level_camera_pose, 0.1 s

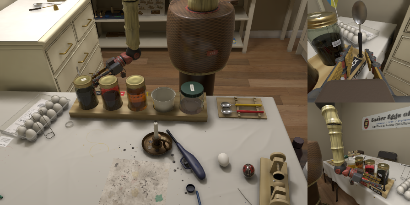R -374 750 1121, -82 34 -46, -48 1 88, 35. Camera 837, -4 63 78, 100 6 0
R406687530418534454452501588035

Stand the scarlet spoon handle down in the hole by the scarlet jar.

R420687531420541457454504589035
